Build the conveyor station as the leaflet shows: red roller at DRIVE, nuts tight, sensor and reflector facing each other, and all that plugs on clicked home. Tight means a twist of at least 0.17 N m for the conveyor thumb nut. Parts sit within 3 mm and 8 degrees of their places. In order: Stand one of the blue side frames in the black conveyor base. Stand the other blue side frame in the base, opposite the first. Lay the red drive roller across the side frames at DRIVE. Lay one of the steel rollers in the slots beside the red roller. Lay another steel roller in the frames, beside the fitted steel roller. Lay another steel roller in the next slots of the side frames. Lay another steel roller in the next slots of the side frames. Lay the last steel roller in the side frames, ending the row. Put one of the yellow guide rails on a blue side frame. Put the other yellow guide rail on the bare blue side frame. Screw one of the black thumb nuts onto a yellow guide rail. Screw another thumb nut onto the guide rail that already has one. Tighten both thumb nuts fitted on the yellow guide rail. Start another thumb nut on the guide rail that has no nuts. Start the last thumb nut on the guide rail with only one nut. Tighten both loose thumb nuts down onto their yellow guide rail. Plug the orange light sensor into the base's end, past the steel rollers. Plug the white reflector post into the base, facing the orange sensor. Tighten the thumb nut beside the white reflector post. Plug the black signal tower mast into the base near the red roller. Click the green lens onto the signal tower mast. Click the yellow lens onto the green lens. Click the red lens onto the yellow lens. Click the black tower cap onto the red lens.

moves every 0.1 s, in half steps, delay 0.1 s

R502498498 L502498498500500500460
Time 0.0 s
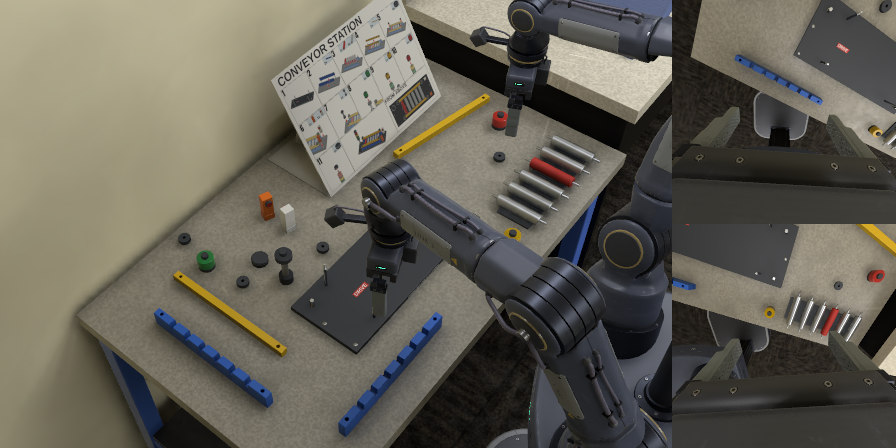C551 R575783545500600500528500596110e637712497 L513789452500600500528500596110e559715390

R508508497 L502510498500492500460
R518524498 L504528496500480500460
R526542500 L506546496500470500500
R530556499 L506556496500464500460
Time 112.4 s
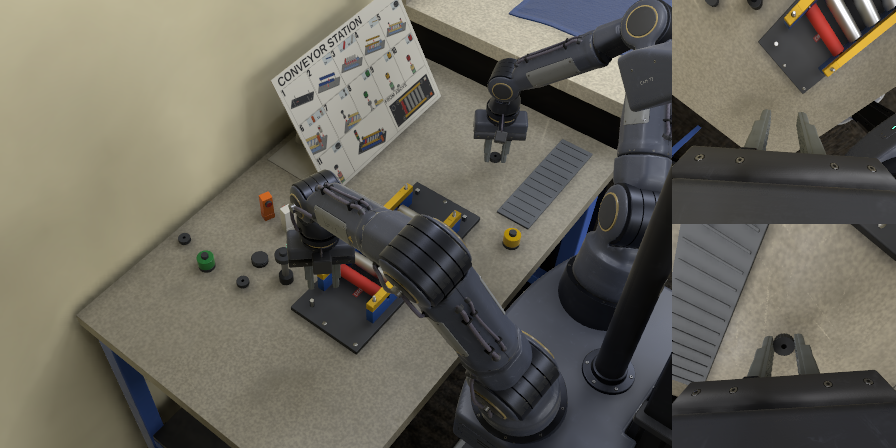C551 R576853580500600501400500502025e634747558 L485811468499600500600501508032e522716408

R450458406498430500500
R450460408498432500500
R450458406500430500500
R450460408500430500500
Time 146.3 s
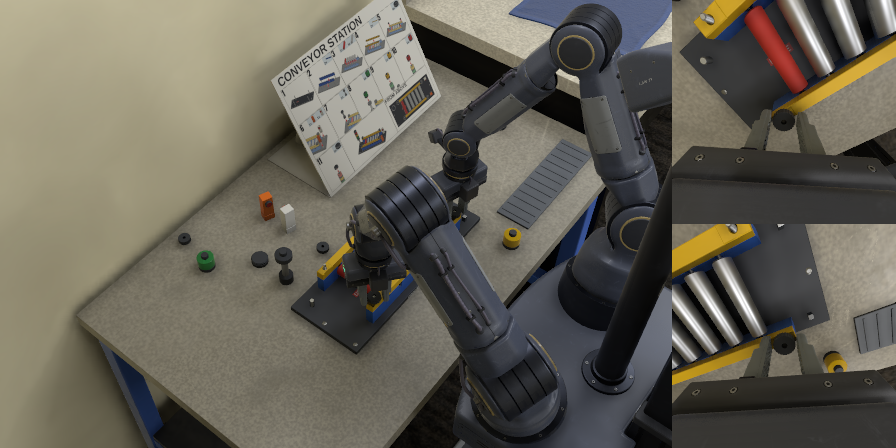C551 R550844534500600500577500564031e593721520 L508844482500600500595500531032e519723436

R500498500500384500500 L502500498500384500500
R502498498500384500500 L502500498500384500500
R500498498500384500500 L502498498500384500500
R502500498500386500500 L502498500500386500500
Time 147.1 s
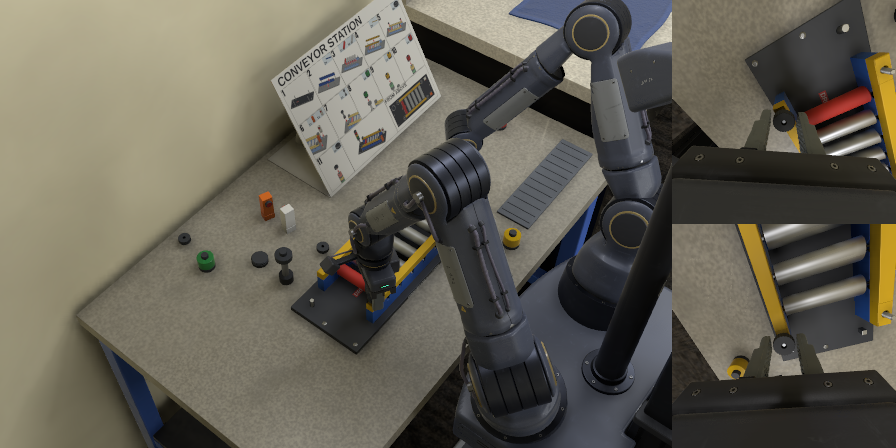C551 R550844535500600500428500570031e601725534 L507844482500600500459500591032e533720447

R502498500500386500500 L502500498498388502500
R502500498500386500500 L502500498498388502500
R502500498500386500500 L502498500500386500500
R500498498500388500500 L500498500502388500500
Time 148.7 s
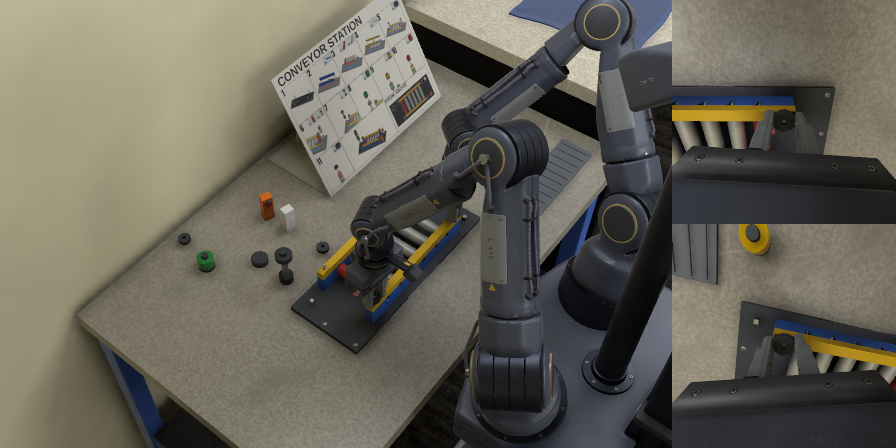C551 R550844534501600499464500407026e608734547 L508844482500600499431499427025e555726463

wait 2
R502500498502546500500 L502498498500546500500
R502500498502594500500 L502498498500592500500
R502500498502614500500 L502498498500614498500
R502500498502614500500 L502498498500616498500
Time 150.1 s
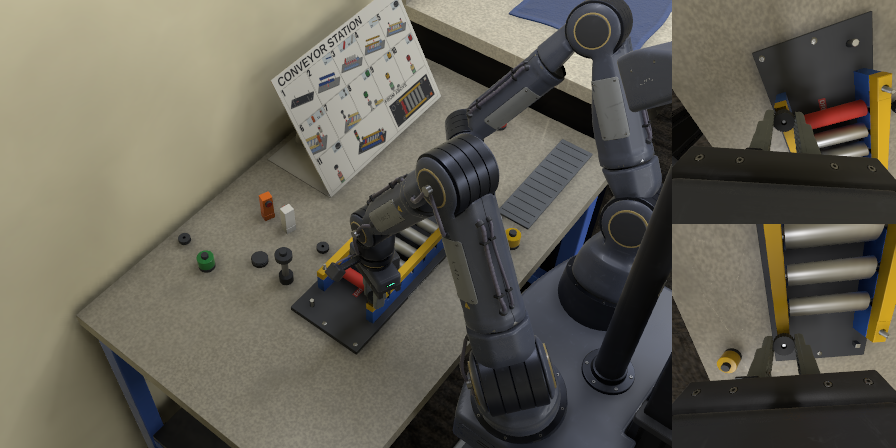C551 R550844535500600500430500571026e601725534 L508844482499600500461499592024e535720447

R502500498500612498500 L502498498498612498500
R502500498500614498500 L502498498498614498500
R502500498500616500500 L502498498498614498500
R502500498500612500500 L502498498500612498500
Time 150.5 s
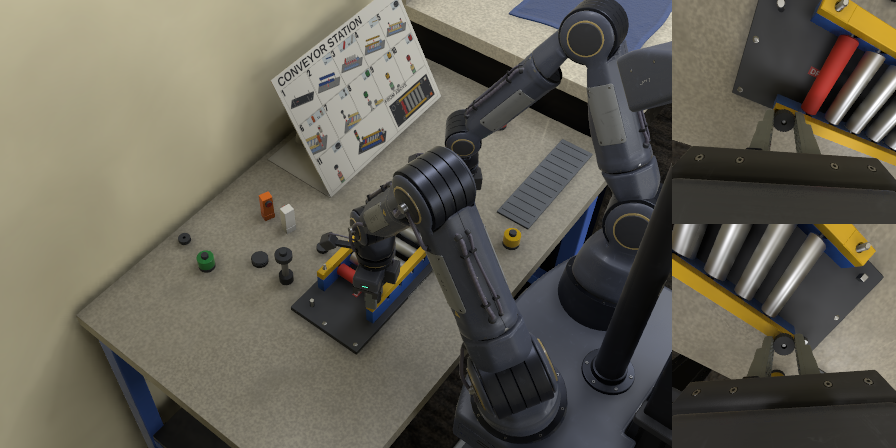C551 R550844535500600500507500600026e597722527 L508844482500600500544500590024e526721442

R502500498500614500500 L502498498500614500500
R502500498500614500500 L502498498500614500500
R502500498500614500500 L502498498500614498500
R502500498500614500500 L502498498500614498500
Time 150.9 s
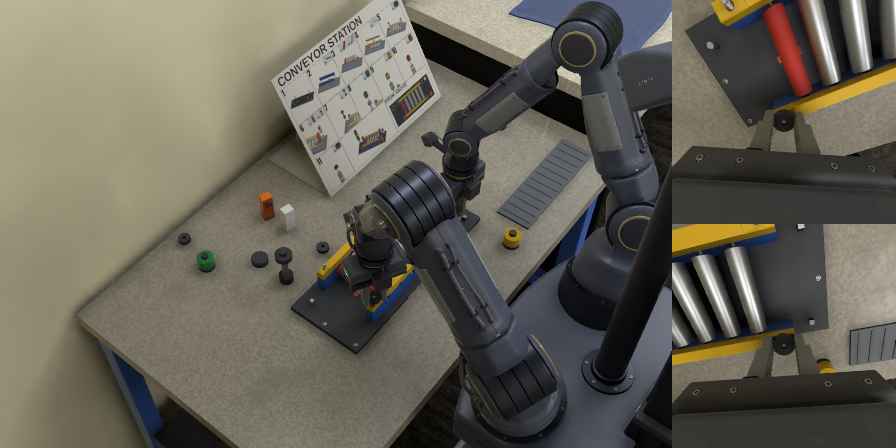C551 R550844535500600500578500562026e593721521 L508844482500600500596500529024e519722437

R502500498500614500500 L502498498500612498500
R502500498500614500500 L502498498500614498500
R502500498500612500500 L502498498500614498500
R502500498500612500500 L502498498500612500500
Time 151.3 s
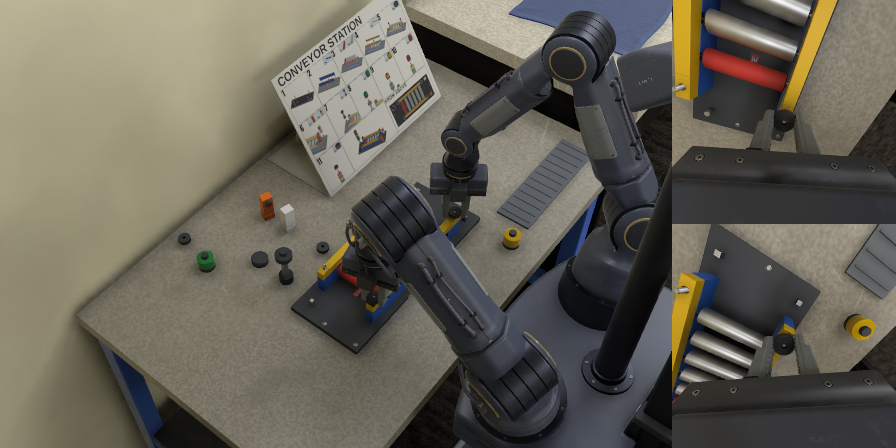C551 R550844535500600500599500483026e588720513 L508844482500600500585500448024e512725432

R502500498500612500500 L502498498498612500500
R502500498500608500500 L502498498498608500500
R502500498500590500500 L502498498500592500500
R502500498500572500500 L502498498498574500500
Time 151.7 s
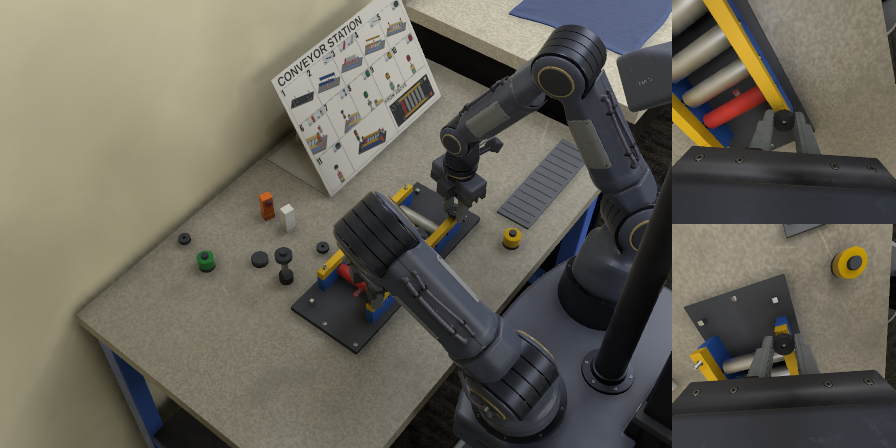C551 R550844535500600500555500417026e583720504 L508844482500600500521500402024e507728429

R502500498500562500500 L502498498498562500500
R502500498500560500500 L502498498500560500500
R502500498500560500500 L502498498500562500500
R502500498500556500500 L502498498500558500500
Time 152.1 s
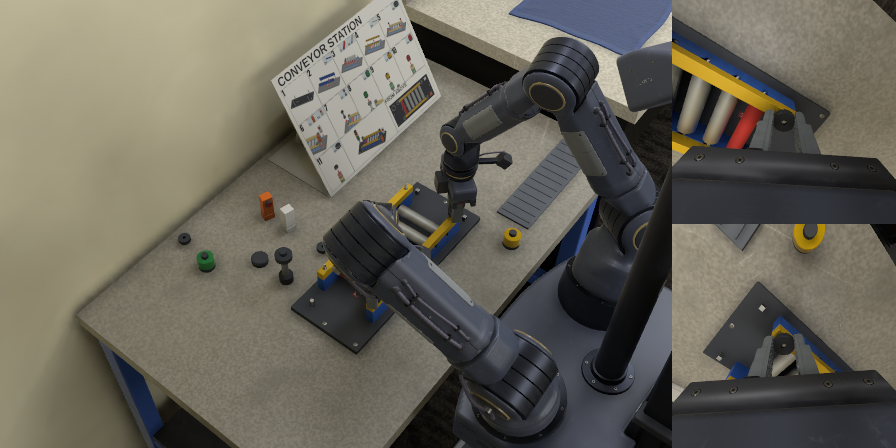C551 R550844535500600500510500400024e579721499 L508844482500600500473500404024e503730426

R502500498500536500500 L502498498500538500500
hold
hold
hold
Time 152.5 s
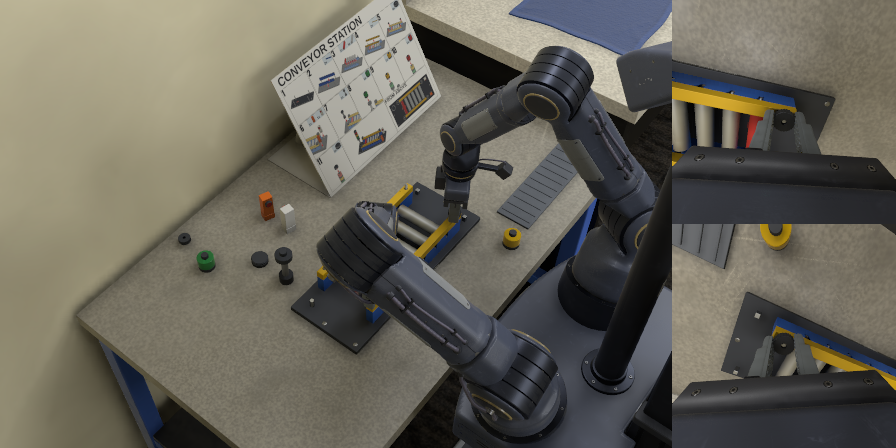C551 R550844535500600500484500401024e577722496 L508844482500600500449500414025e502732425

R502500498500502500510 L502498498498502500510
hold
hold
L502498498500502500500
hold
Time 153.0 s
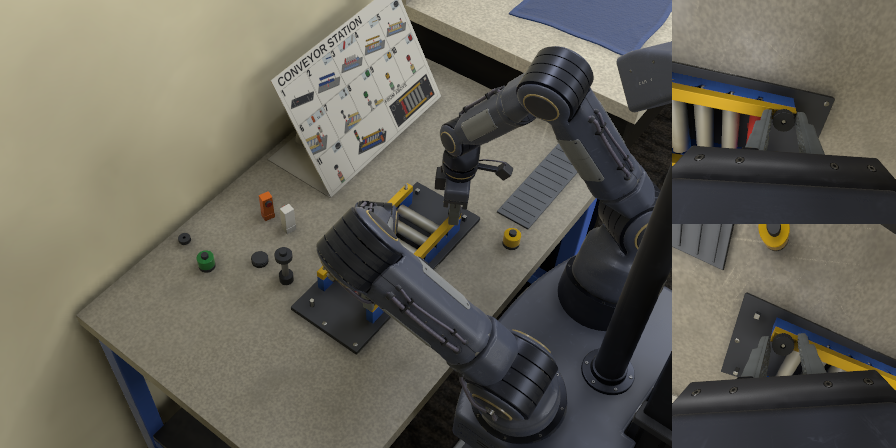C551 R550844534500600500483500401034e577722496 L508844482500600500448500415035e502732425

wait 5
R502498500
hold
hold
R502462500 L502468498
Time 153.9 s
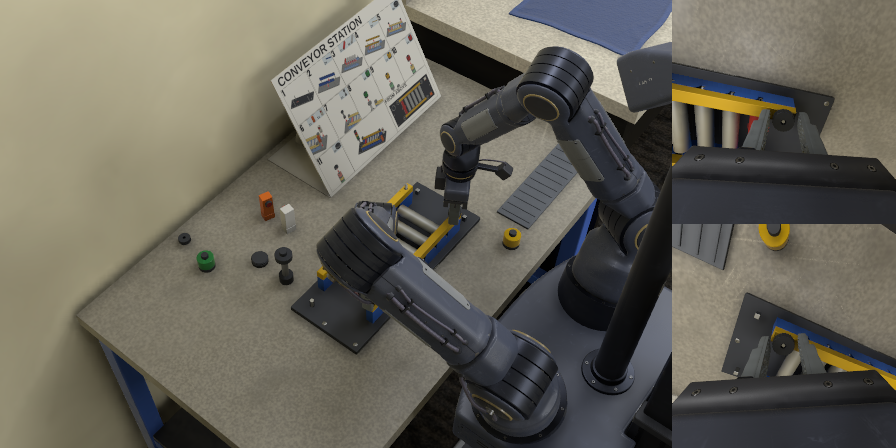C551 R550844534500600500483500401034e577722496 L508844482500600500448500415035e501732425

R502424500500500500510 L498438496500496500500
R504400498 L483424483500472500500
R504396498 L461430469500444500500
R500390500 L444434457500428500500
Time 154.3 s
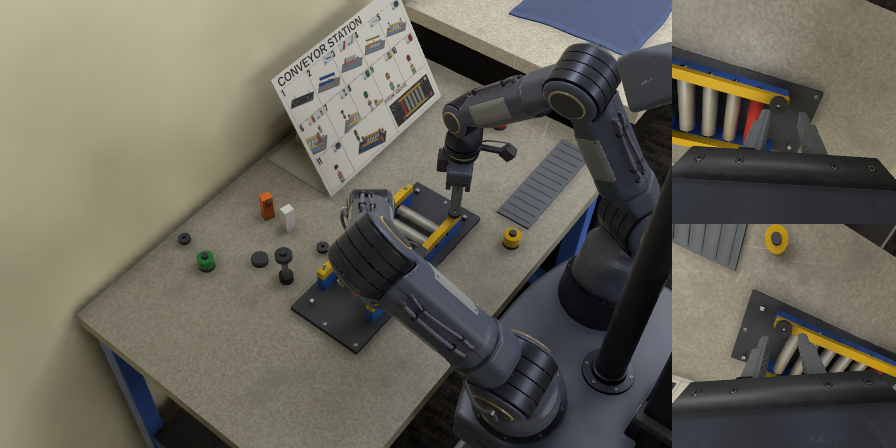C551 R551829535500600500483500401042e585717491 L505832480500600500459500409035e505727419

R500392500500498498500e563476487 L438442451500424500500
R496398498500484498500 L436448451500424500500
R486406497500464498500 L434448451500424500500
R459448495500442500500 L436448451500426500500
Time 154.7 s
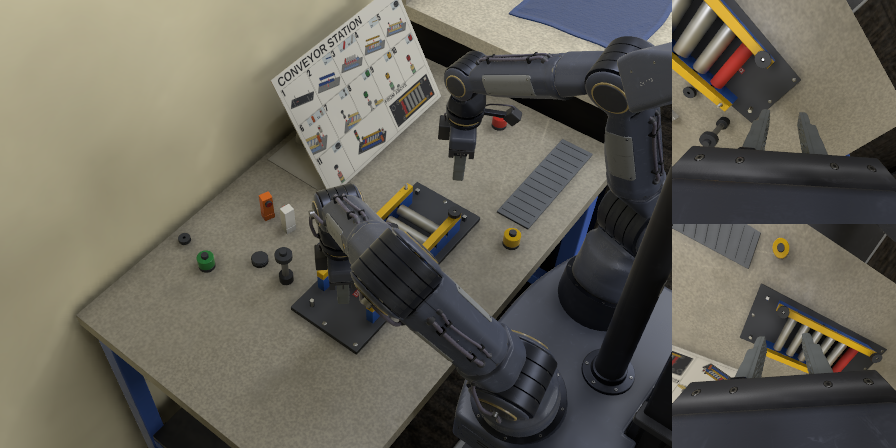C551 R549806534500600500491500400044e599711487 L491820470500600500514500401035e513721408

R433496492500426500500 L442454455498432500500
R423534490500418498500 L453466464498446500500
R425550490500414500500 L464480473500460502500
R429558490500414502500 L483490483500478502500
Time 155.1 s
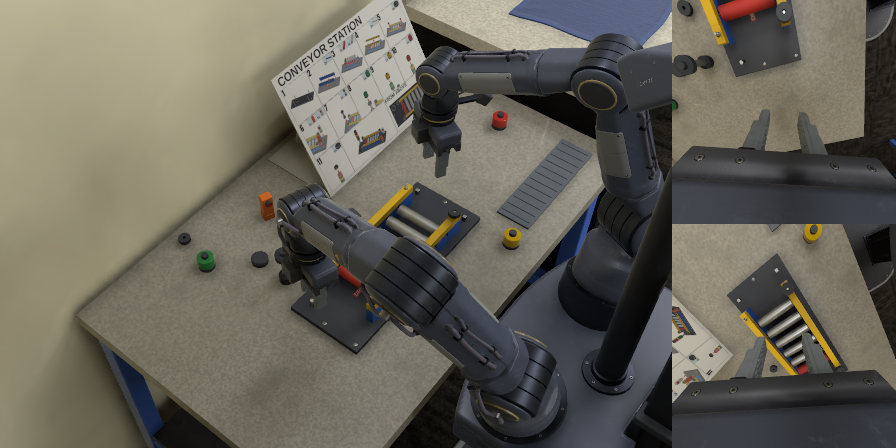C551 R536807533501600500543500410044e595713491 L479812461500600500556500417035e518719403

R429558490500416502500
R429558490500418502500
R427558492498416502500
R429556492498416502500 L502498500500500500500
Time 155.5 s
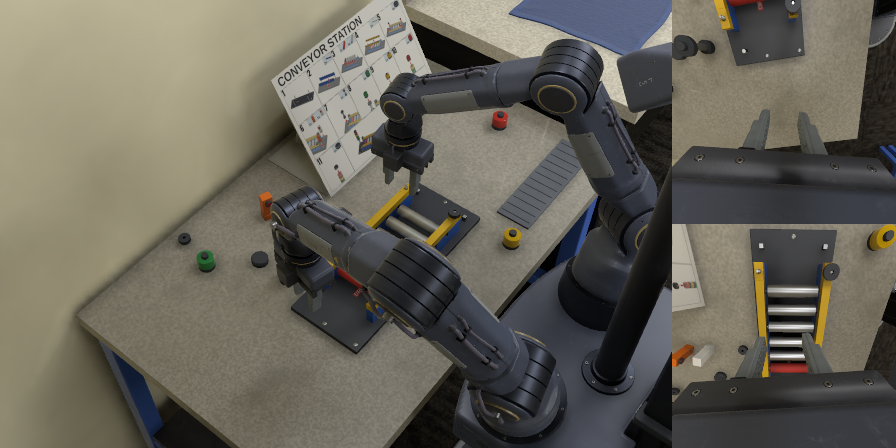C551 R520819531501600500587500451044e581720497 L478811460500600500561500421035e519719402

R429556492500418502500
R429558490500418502500
R429558490500418500500
R429558490500418502500
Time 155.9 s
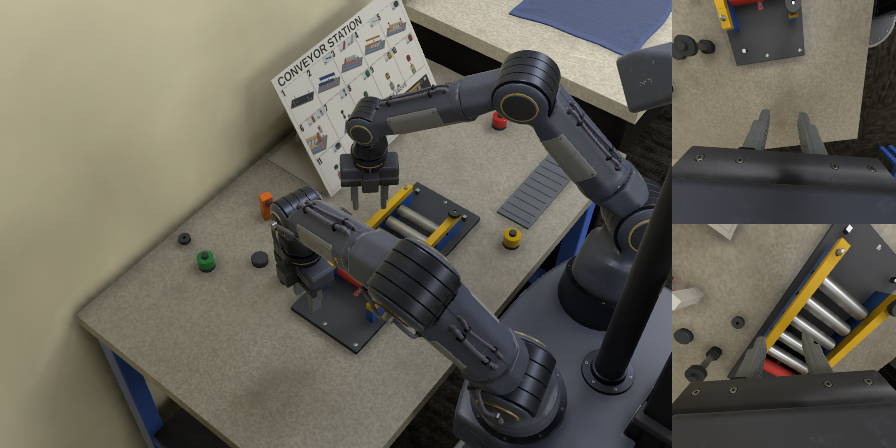C551 R504832529501600500599499511044e568730504 L478811460500600500561500421035e519719402

R431556490500418502500
R431556492500416502500
R433556492500420502500
R445550495500434502500
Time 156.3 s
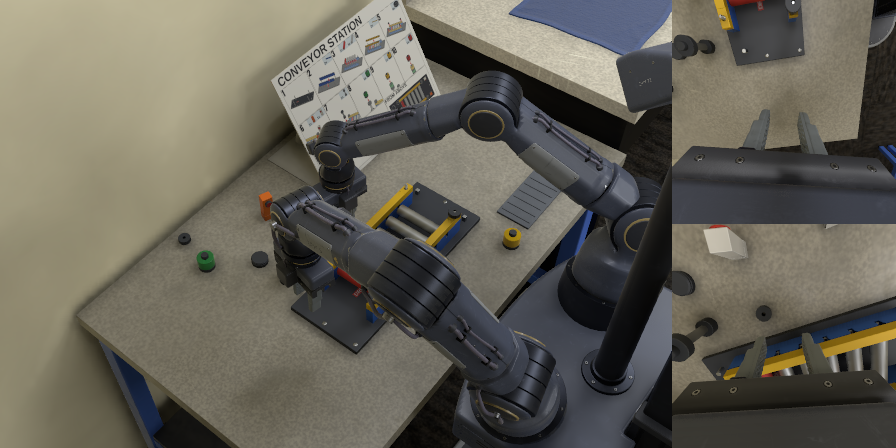C551 R489844527500600500576500565044e557745509 L478811460500600500561500421035e519719402

R457542496500448502500
R478524498500470502500
hold
hold
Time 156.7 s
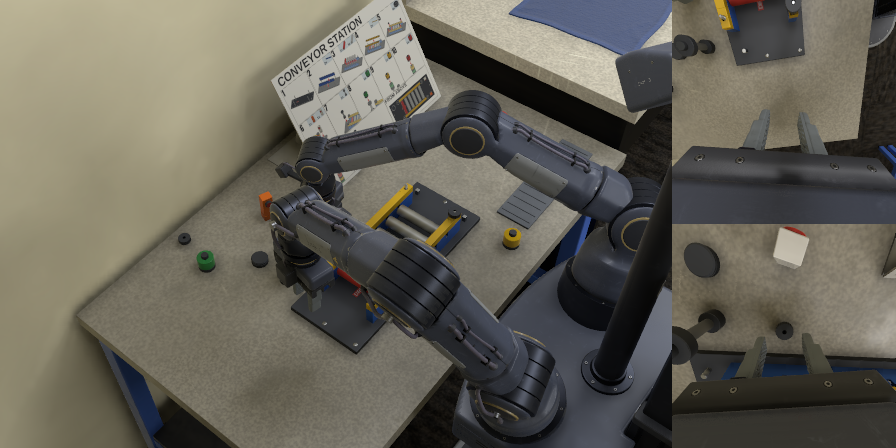C551 R481852526500600500551500586044e550757511 L478811460500600500561500421035e519719402

hold
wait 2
L504498502
L504498504
hold
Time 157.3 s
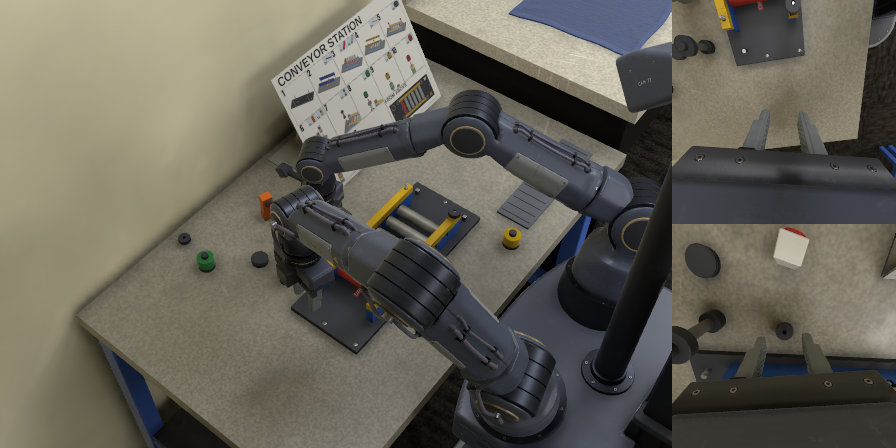C551 R481852526500600500552500586044e550757511 L478811460500600500561500421035e519719402

hold
hold
R502526500
R502552502
R504554502
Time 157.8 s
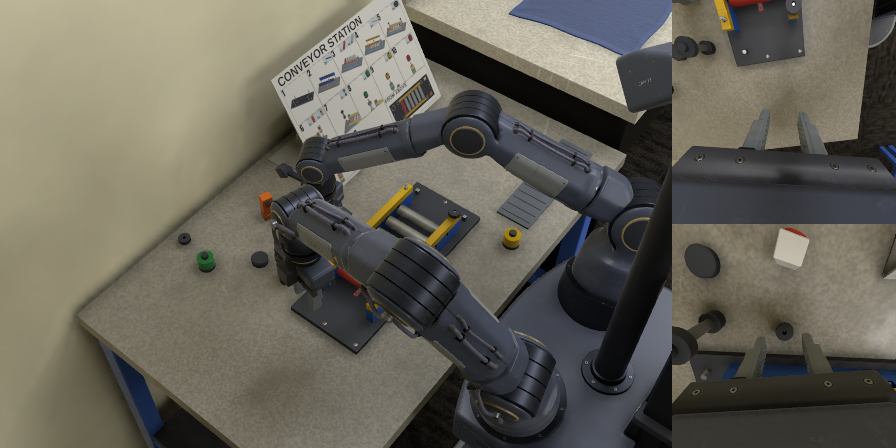C551 R481853526500600500552500586044e550758511 L478811460500600500561500421035e518719402

R502532500500500500500
R502514500
R502504500
hold
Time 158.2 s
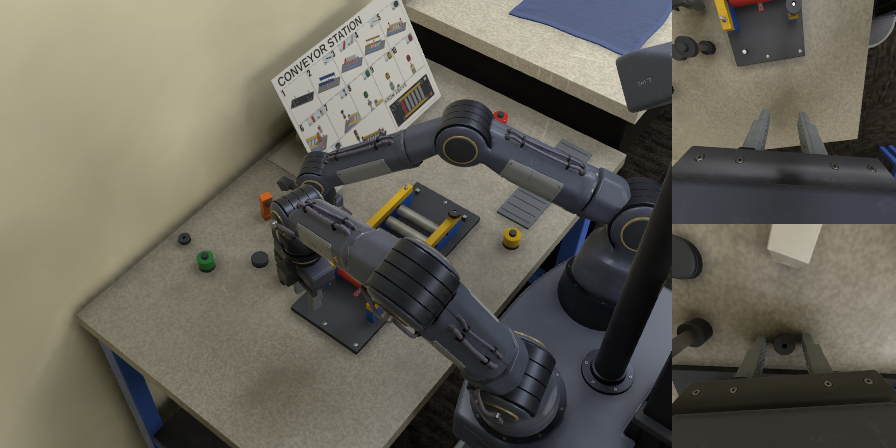C551 R481862527500600500552500586044e548763512 L478811460500600500561500421035e519719402

R504498500500500500460
R502498500500500500460
R502498500500500500460
R502498500500500500461
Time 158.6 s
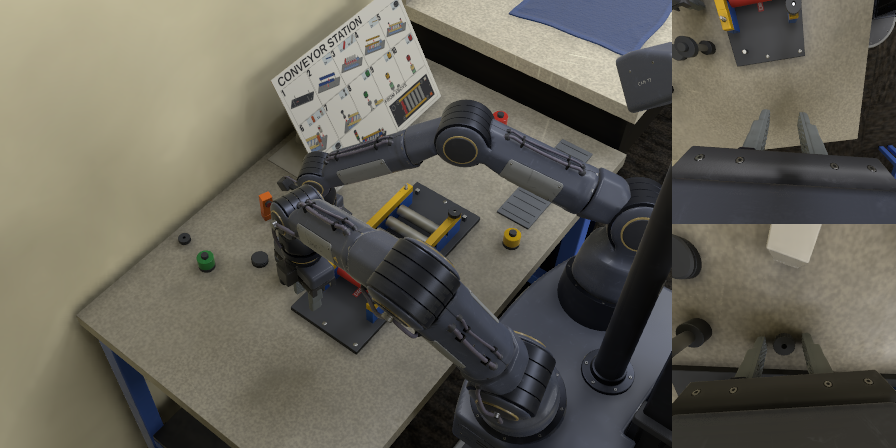C551 R481862527500600500552500586039e548763512 L478811460500600500561500421035e519719402

hold
hold
hold
hold
R504464502
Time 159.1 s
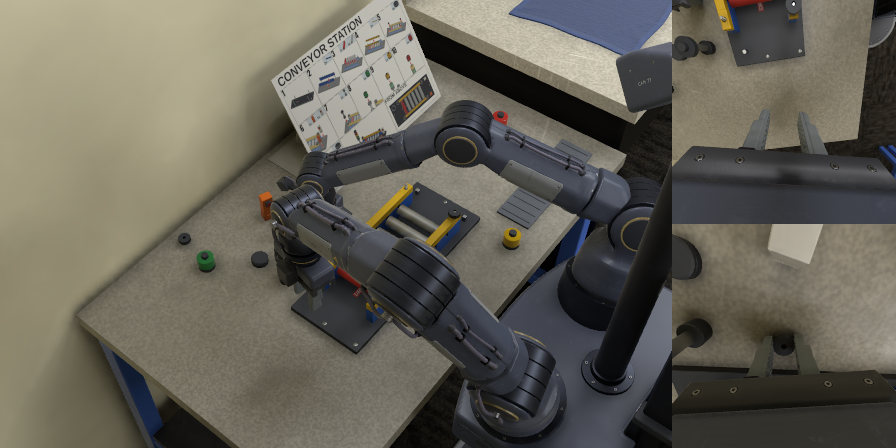C551 R481862527500600500552500586025e548763512 L478811460500600500561500421035e519719402

R506432501500492500500
R515430507500464500500
R527450514500434500500
R536464521498418500500
